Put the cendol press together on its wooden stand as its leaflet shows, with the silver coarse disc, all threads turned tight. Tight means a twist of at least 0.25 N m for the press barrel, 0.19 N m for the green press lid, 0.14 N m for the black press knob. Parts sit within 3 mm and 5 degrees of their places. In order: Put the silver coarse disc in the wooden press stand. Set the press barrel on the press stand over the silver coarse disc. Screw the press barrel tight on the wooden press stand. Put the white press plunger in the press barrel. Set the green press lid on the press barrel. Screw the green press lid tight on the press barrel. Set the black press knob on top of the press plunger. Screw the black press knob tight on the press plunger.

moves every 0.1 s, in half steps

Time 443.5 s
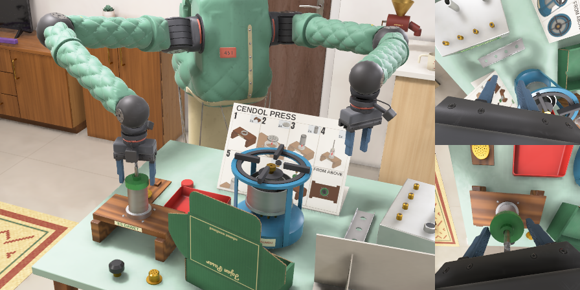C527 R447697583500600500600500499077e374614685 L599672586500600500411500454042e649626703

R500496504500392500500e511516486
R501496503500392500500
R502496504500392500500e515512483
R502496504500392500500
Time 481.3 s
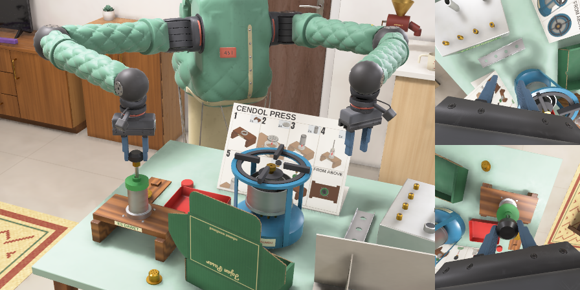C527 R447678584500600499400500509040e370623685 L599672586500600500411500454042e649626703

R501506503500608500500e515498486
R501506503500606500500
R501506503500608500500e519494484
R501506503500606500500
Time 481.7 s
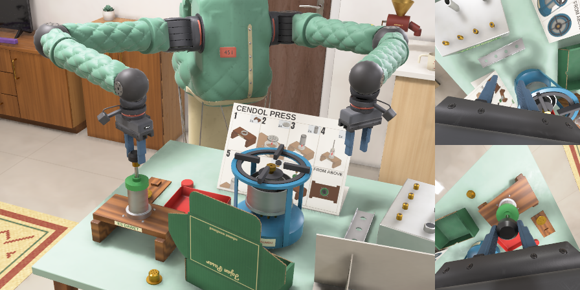C527 R447678583500600499438501578040e370622686 L599672586500600500411500454042e649627703

R501506503500606500500
R501506503501606498500e515498486
R502506504501608498500
R502506504500606500500
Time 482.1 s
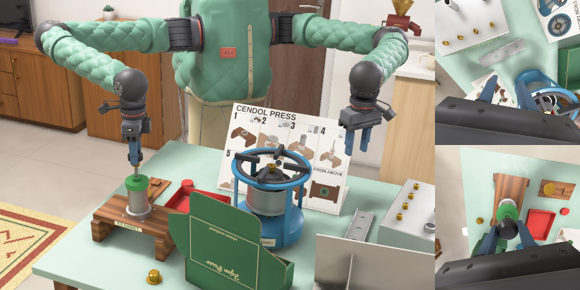C527 R447678583500600499513501599040e370621686 L599672586500600500411500454042e649627703

R502506504500606500500e515498486
R502506504501608498500
R502506504501606498500
R502506504500606500500e514500488
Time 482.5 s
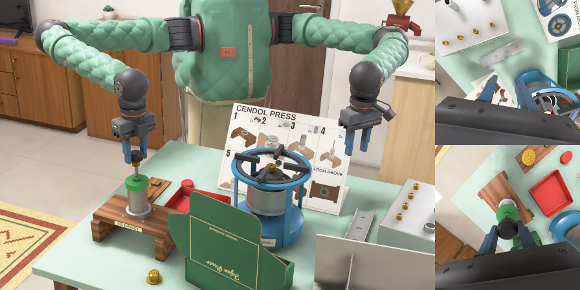C527 R447678583499600500581501559040e371620686 L599672586500600500411500454042e649627703

R502506504500606500500
R502506504498606499500e514498488
R502506504498606499500
R502506504498606499500e514496488
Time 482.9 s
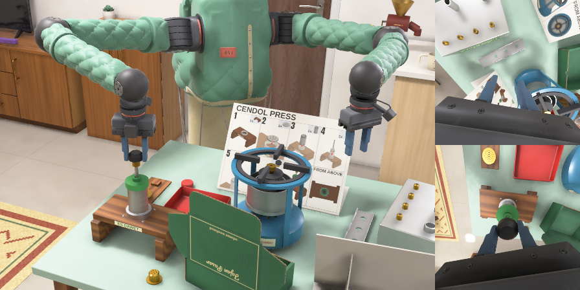C527 R447678583499600500598501483040e371618686 L599672586500600500411500454042e649627703

R502506504498606499500
R502506504498610499500e514496488
R502506504498610499500
R503506502498614499500e517494487
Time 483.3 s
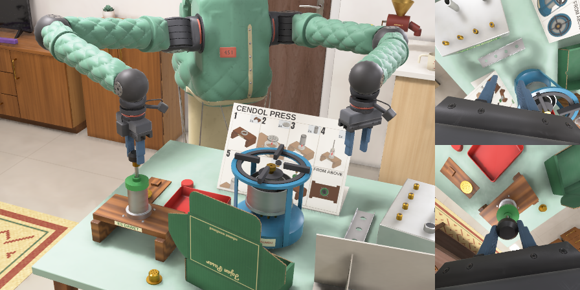C527 R447679584500600500554500416040e371616686 L599672586500600500411500454042e649626703

R503506502498610499500
R502506504498610499500
R502506504498604499512e514496488
R501506503500568500500
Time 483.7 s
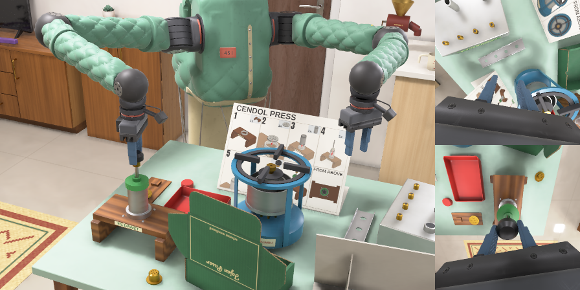C527 R447679584500600500475500403040e372614686 L599672586500600500411500454042e649627703

R502506504500526500500
hold
hold
R501492503
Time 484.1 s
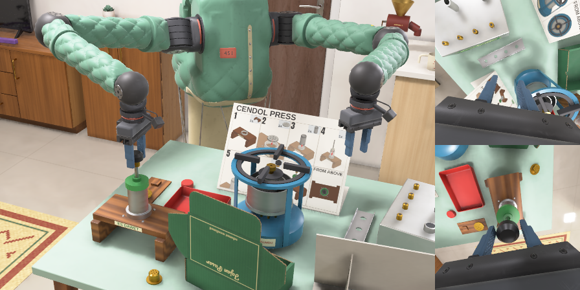C527 R447680583500600500465500406052e372614686 L599672585500600500411500454042e649627703

hold
hold
hold
R501496503500454500500
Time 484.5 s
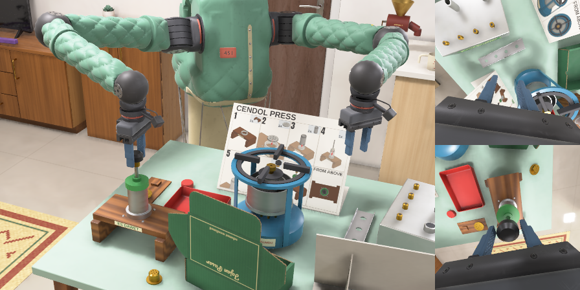C527 R447680583500600500465500406052e372614686 L599672586500600500411500454042e649626703

R502496504500408500500
R502496504500392500500e514510485
R501496503500390500500
R501494503498394499500
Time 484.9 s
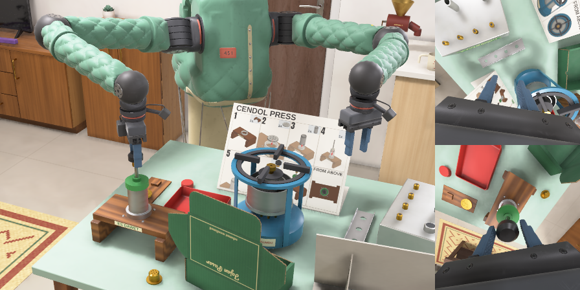C527 R447680583500600500539500408052e371616686 L599672586500600500411500454042e649627703

R501496503500394500500e514510485
R501496503499394502500
R502494504500396500500
R502496504500396500500e514508485
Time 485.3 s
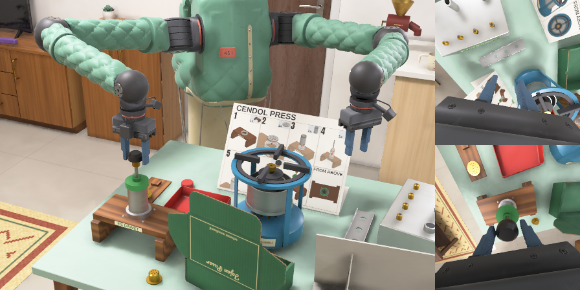C527 R447679584500600500594500465052e371618686 L599672586500600500411500454042e649627703

R501496503500394500500
R502494504500392500500
R502496504500396500500e514510485
R501496503500396500500
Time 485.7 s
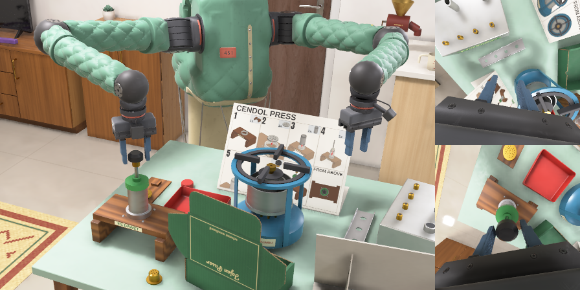C527 R447679584500600500590500543052e370619686 L599672586500600500411500454042e649626703

R501494503500396500500
R501496503500396500500e513510487
R502496504500396500500
R502494504500396500500e517504482
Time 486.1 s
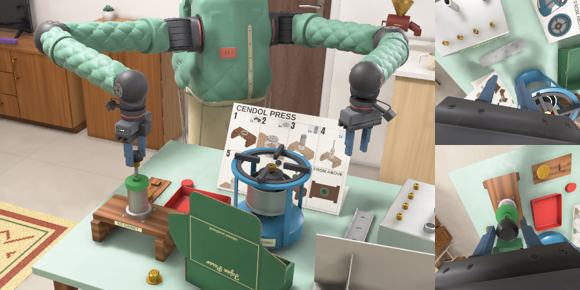C527 R447679584500600500532500595052e370621686 L599672586500600500411500454042e649627703

R501494503500394500500
R502494501500396500500
R501496503500396500500e514510485
R501498503500396500500
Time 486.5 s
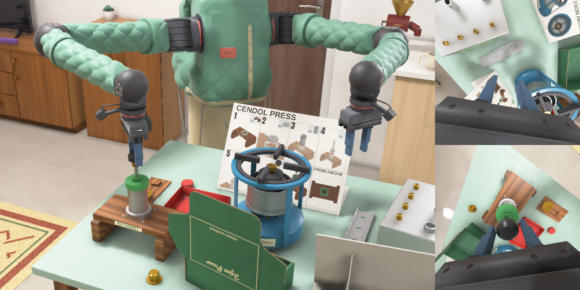C527 R447679583500600500454500589052e370622686 L599672586500600500411500454042e649626703

R502494504500394500500e513508487
R502496504500394500500
R501494503500394500500e517504482
R501496503500396500500
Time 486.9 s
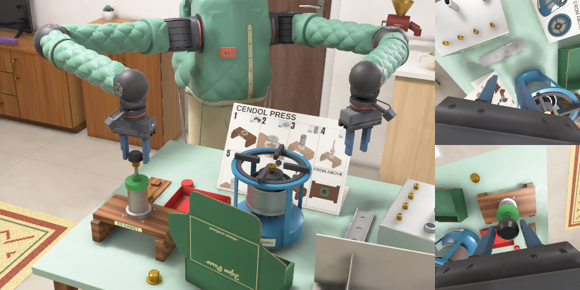C527 R447679583500600500404500528052e370623685 L599672586500600500411500454042e649626703

R502494504500398500460
R501496503499432502460
R501496503499472502460
R501496503500496500460
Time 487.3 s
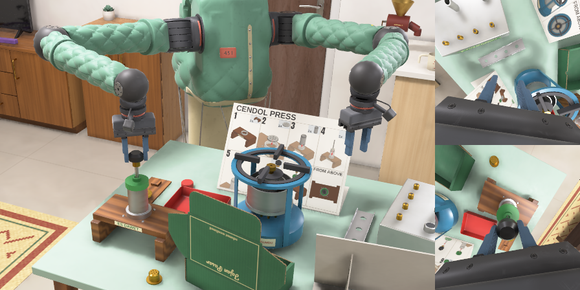C527 R447679583500600499403500477041e370624685 L599672586500600500411500454042e649627703

hold
hold
R502500504500544500500e515498486
R502504504500588500500
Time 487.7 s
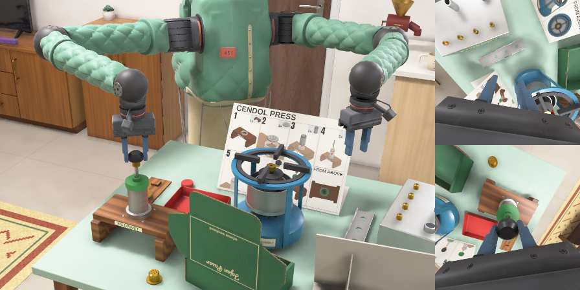C527 R447679583500600499401500490041e370624685 L599672586500600500411500454042e649626703

R502504504500606500500e515498486
R501504503500608500500
R501504503500606500500e515500486
R501504503500606500500
